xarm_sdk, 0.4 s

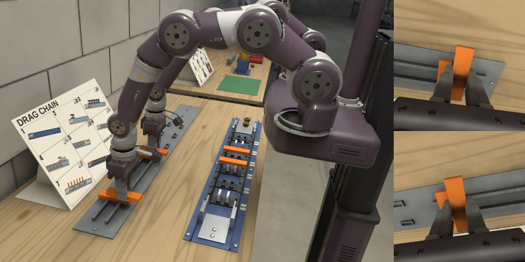R 507 -31 80, 1 0 -100, 0 100 0, 25. L 497 226 75, 1 0 -100, 0 100 0, 25. Base. Camera 147 923 656, 19 -88 -44, -97 -25 7
right.set_servo_cartesian([506.5, -30.7, 80.0, -180.0, 0.7, 179.9])
right.set_gripper_position(225)
left.set_servo_cartesian([496.6, 226.1, 74.5, -179.8, 0.5, 179.9])
left.set_gripper_position(225)
base.move(0.0, 0.0, 0.0)

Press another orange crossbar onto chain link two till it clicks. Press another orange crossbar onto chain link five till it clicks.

right.set_servo_cartesian([432.5, -96.3, 83.7, -179.9, 0.2, 180.0])
right.set_gripper_position(0)
left.set_servo_cartesian([417.2, 156.2, 76.1, -179.6, 0.1, 179.9])
left.set_gripper_position(0)
base.move(0.0, -0.1, 0.0)
